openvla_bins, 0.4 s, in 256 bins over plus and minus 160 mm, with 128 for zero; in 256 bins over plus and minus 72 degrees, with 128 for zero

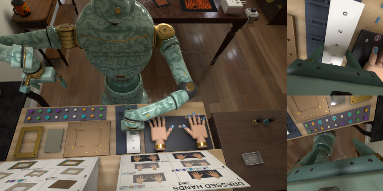R -421 -43 744, -4 42 91, -100 4 -7, 110. L -59 188 887, -6 43 90, 100 -4 8, 70. Base. Camera 1682, 5 -47 -88

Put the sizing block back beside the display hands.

128 128 128 128 128 128 255 129 121 117 128 128 128 143 128 128 128
